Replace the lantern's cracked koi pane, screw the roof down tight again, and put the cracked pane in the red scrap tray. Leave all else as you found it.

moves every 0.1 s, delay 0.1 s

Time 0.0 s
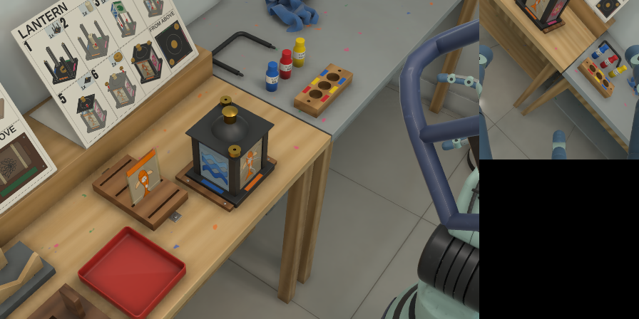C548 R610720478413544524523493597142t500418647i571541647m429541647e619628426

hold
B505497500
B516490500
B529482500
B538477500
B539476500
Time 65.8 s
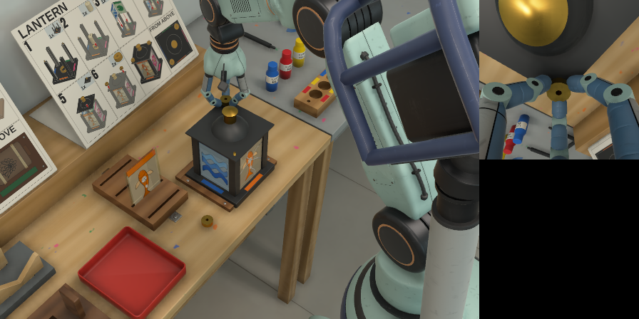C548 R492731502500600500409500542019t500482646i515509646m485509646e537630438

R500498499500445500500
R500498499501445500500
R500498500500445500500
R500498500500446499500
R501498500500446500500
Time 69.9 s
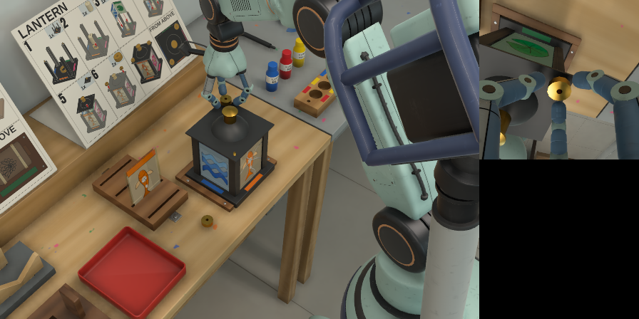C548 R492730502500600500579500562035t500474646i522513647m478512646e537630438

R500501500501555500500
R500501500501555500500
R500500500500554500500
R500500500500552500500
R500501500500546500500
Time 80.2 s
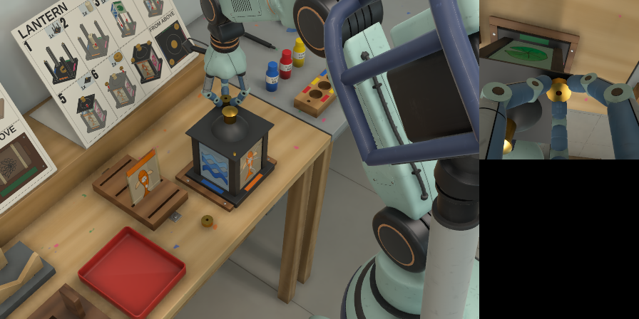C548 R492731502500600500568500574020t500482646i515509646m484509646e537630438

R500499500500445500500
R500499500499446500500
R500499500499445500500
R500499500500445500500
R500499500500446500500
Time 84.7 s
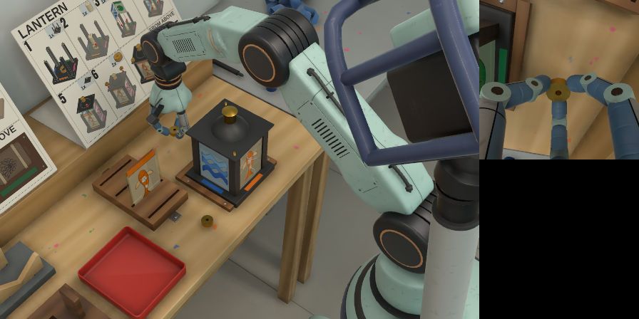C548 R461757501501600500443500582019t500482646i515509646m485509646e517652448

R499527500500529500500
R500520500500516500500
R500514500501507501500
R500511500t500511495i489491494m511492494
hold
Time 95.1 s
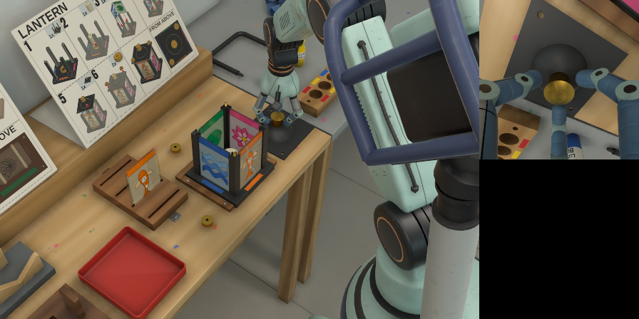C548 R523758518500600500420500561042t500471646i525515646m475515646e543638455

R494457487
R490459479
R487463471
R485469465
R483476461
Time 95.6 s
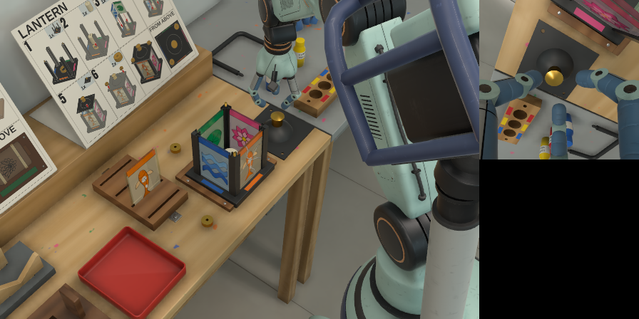C548 R520736508500600500420500561042t500471646i525515646m475515646e546627440

R481482459
R480487457
R481490457
R482493460
R486496469
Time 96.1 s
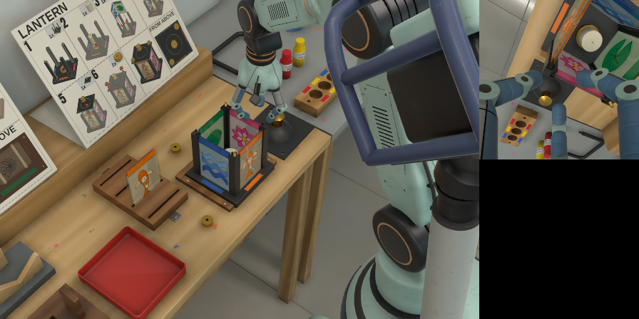C548 R510726485500600501420500561042t500471646i525515646m475515646e549618422

R491497480
R495498490
R498500495
hold
hold
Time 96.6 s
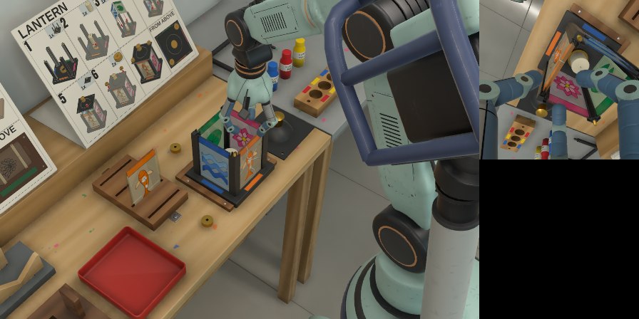C548 R506725475500600500420500561042t500471646i525515646m475515646e550616416

hold
R500505501t500504500i496498500m504498500
R500511501
R500517501t500504500i496498500m504498500
R500521501i498498499m502499499
R500522500t500508497i489494495m511494495
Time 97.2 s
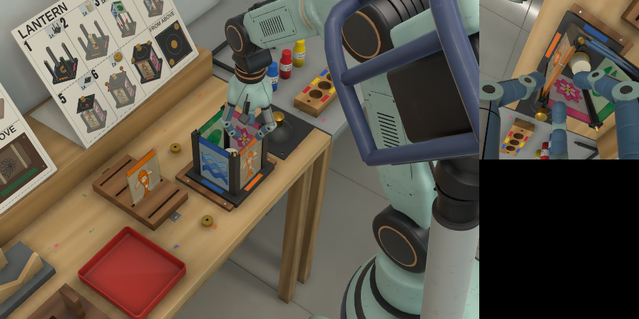C548 R506729475500600500420500561034t500475646i522513646m478513646e548617419

R500520500t500503499i496497499m504497499
R500515500t500509496i488493495m512493495
R500511500t500501501i499500501m500500501
R500506499t500496502i506503503m494503503
Rt500494503
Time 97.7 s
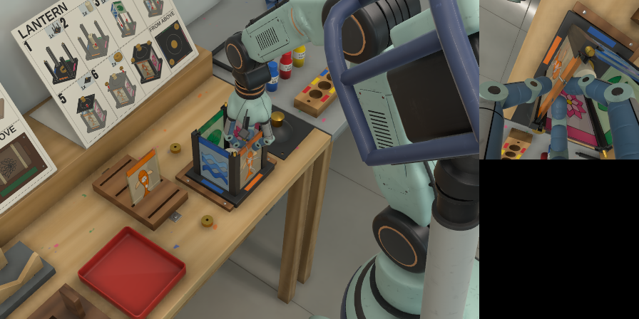C548 R506739476500600500420500561013t500483643i512507643m488507642e545620423

hold
hold
Rt500504500i496498500m504498500
Rm504498500
Rt500505500m504498500
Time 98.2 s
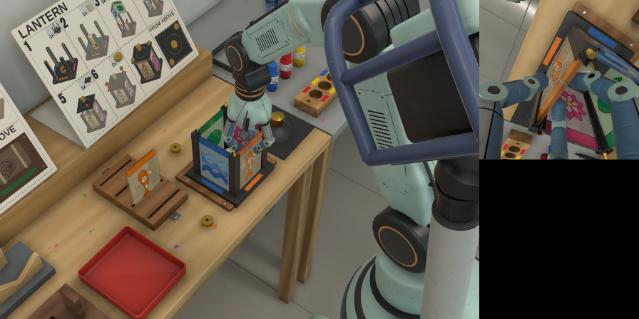C548 R506739475500600500420500561025t500479646i518510647m482510646e545620423

Rt500504500i496498500m504498500
Rt500504500i496498500m504498500
Rt500504500i496498500m504498500
Rt500504500i496498500m504498500
Rt500504500i496498500m504498500
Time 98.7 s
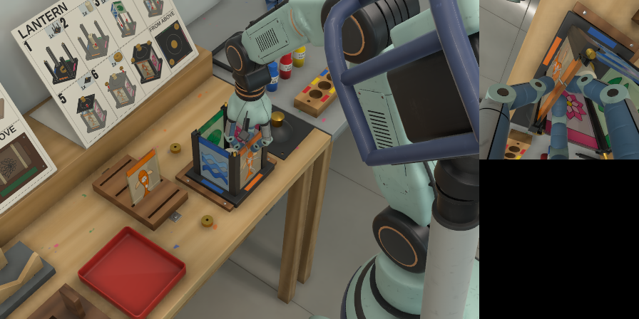C548 R506739475500600500420500561012t500486646i512507647m488507647e545620423

Rt500504500i496498500m504497500
Rt500499500i495497500m504497500
Rt500499500i500499500m505497500
Rm505496499
Rt500506497i494496496m505496496
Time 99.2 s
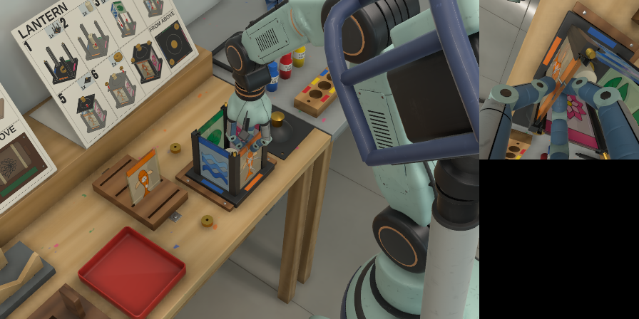C548 R506739475500600500420500561005t500487647i509505647m493505648e545620423

Rt500514493i483490489m515491489
Rt500520489i475486482m522486481
Rt500521488i475485480m524485480
R500499500i476486481
R500493500
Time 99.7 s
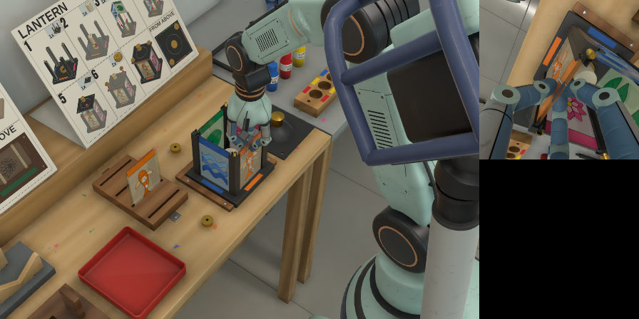C548 R506739475500600500420500561000t500490646i505504645m495504646e545620423

R500485500i477486481
R500476500
R500467500
R500464501
R501464500
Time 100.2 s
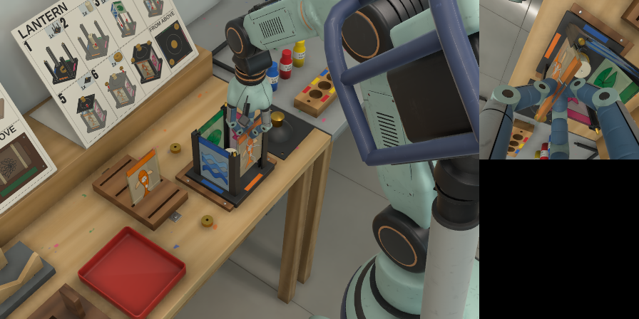C548 R506727475500600500420500561000t500490646i505504645m495504646e549617418

R500463500
R500463500
R500464500500500500500
R498464499501500501500
R493465492502500503500
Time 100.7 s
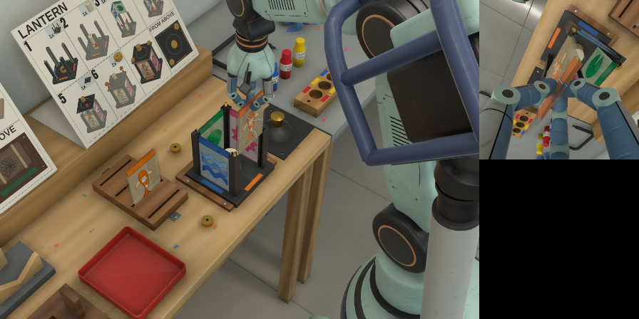C548 R506707475499600501420499561000t500490646i505504645m495504646e554614411

R488471484503500504500
R480484474505499506500
R472499467506499508500
R469511463506500510500
R470518462507500511500
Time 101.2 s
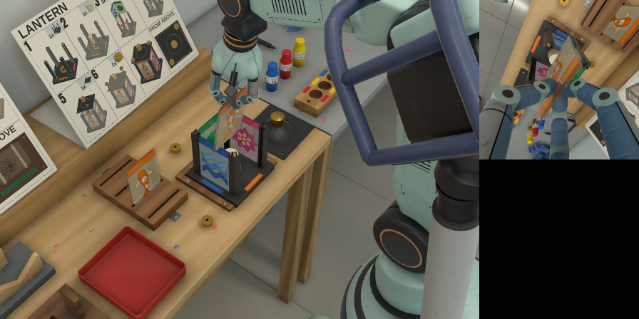C548 R495698463488599509421485559000t500490646i505504645m495504646e562612401

R471522462508499512500
R471525463509499512500
R473526466509500512500
R474526468508499512500
R477525470507499511500
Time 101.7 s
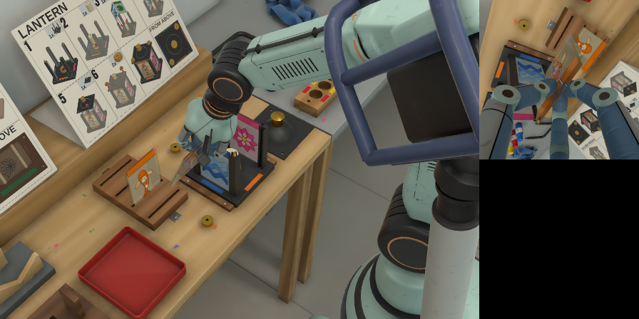C548 R479711443468591525427459554000t500490646i505504645m495504646e569611398

R481521475506499510500
R484519478505499509500
R485518480504499507500
R487517482504499506500
R487517482504499506500
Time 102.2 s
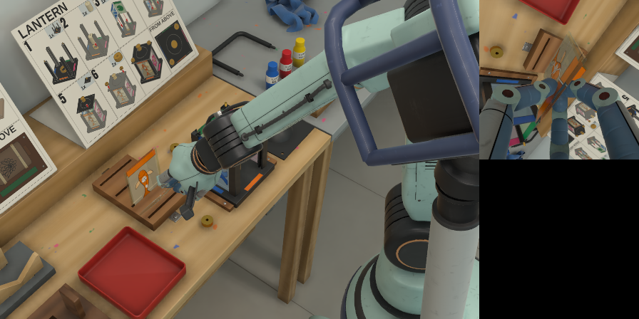C548 R469722431454582534434443548000t500490646i505504645m495504646e563612402

R486517481504500507500
R484519480505500507500
R480523476505500508500
R477526473506499508500
R476527471505499508500
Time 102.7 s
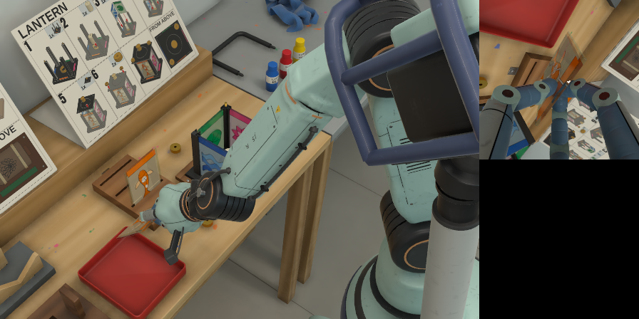C548 R459735418443571542442430541000t500490646i505504645m495504646e541617400

R479524473504500507500
R485518480503500505500
R490511488502499503500
R496505495
hold
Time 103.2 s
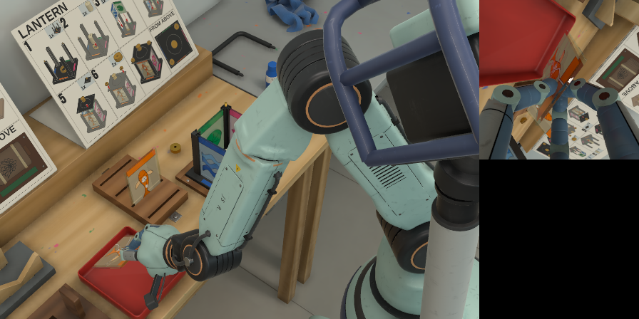C548 R451743408438564545447424537000t500490646i505504645m495504646e527625395

hold
R499506502
R497514503
R497519503
R499521503
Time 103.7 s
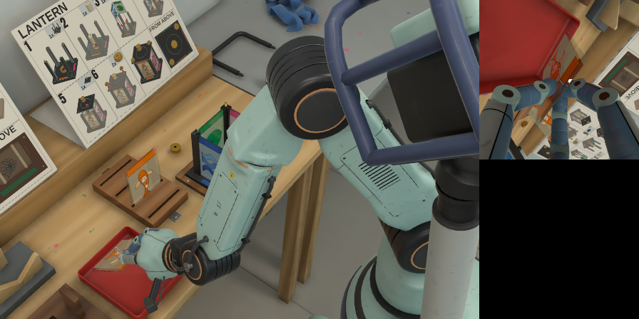C548 R450747409438564544447424537000t500490646i505504645m495504646e523627394

R503520500498500498500
R506517496497500496500
R506513496497500496500
R505511496497500496500
R503507498t500521487
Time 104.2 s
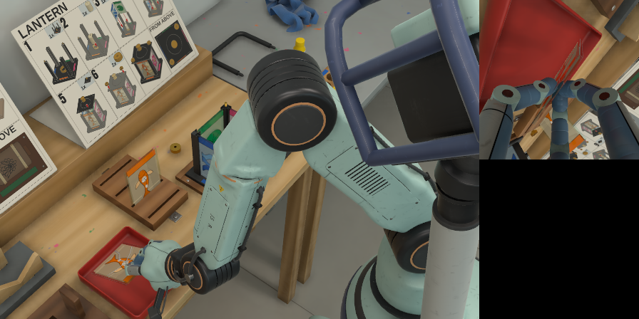C548 R453756408441569542444427540000t500489647i505504645m495504646e517632393

hold
R500501500499500499500
hold
hold
R500503501498500497500t500521487i478486482m523486481
R501505500496500494500t500513491i487491489m513491488
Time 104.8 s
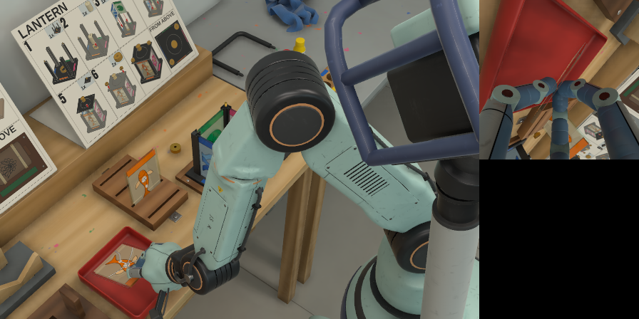C548 R453758408442571541443429541001t500488647i505504645m495504646e516632393

R500506500495500493500t500496497i506502498m494502497
R499505501495500493500t500485499i519510501m481510501
R499504501495500494500t500484500i520511503m480511503
R499504501495500494500t500485501i516509503
R499505501495500494500t500491500
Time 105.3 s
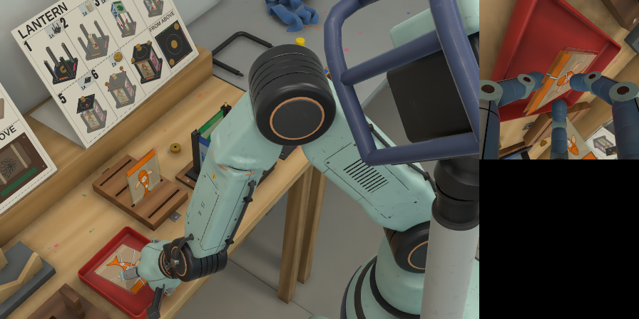C548 R453761408451580535435440546036t500471646i521513646m478513646e517631396

R499505501496500494500
R499505501496500494500
R499506501495500494500t500499500
R498505502496500494500t500500501
R498505502497500494500t500500501
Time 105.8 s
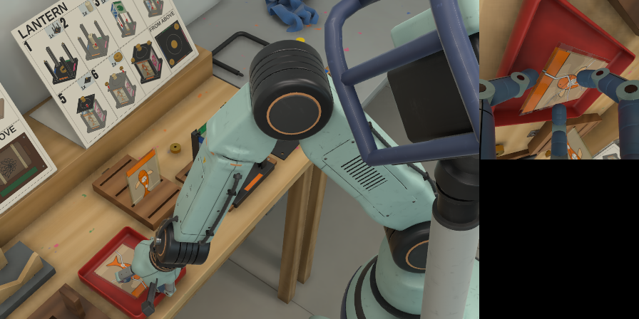C548 R453763408461588528429452551045t500467646i526515646m474515647e517631398

R498505501497500495500t500500501
R499504501496500495500t500500501
R499504501495500494500t500500501
R500504501495500493500
R501503500494500492500
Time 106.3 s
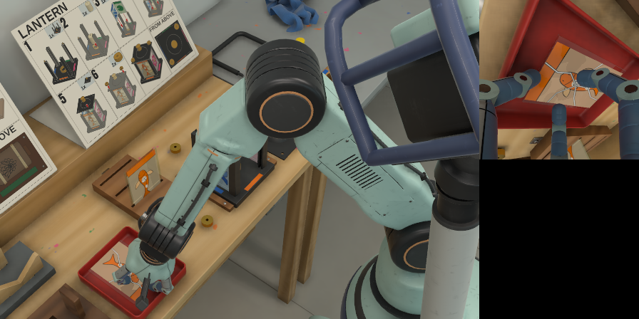C548 R453766408473594520423467555044t500469647i526515646m474515647e515633401

R501502499493500490500t500500499
R502503499492500489500
R502503498492500490500t500501500
R501501498494500493500t500501500
hold
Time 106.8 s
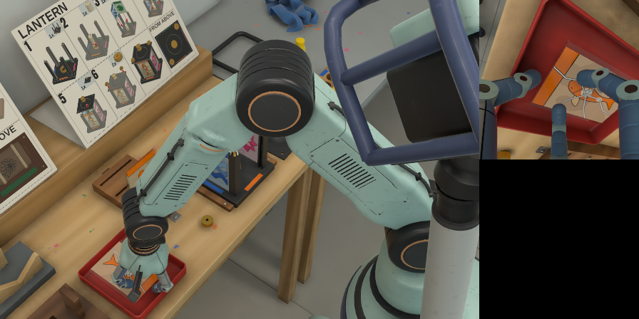C548 R454767408489599508419486558044t500470647i526515646m474515647e513635403

hold
hold
R500494500t500505500i496498500m504497500
R500485500
R500474502t500505500i496497500m505497500
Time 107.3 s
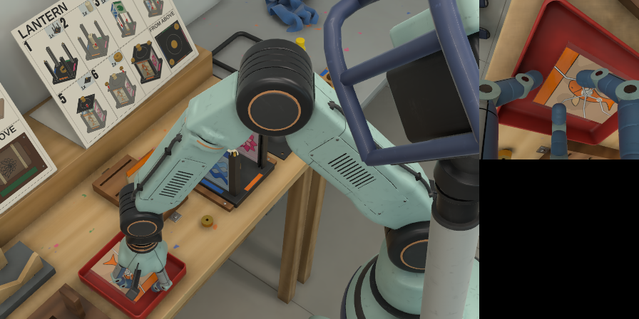C548 R454765407490599507419488558039t500473647i524514646m476514647e513635404

R500466508t500501500i499499500m501500500
R498463521499500498500t500506498i493496497m508496497
R496463534t500502500i498499500m501499500
R495470542498501498500t500507497i491495496m509495496
R495475547498501497500t500498501i502501501m499501501
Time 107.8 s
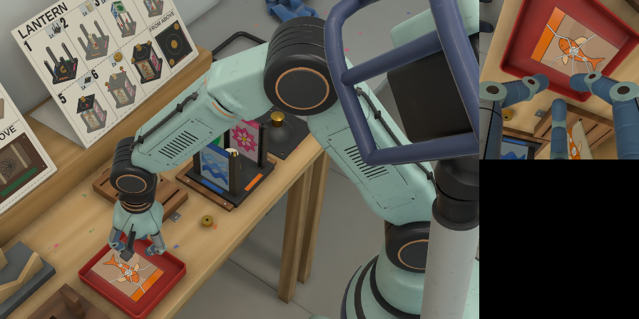C548 R452747418492600505419490558027t500478646i519511645m482510646e522628407

R495481549498501497500i502501501m498502501
R495484551499501497500
R495485552499501497500
R494485551499501497500i501500501
R495487548499501498500
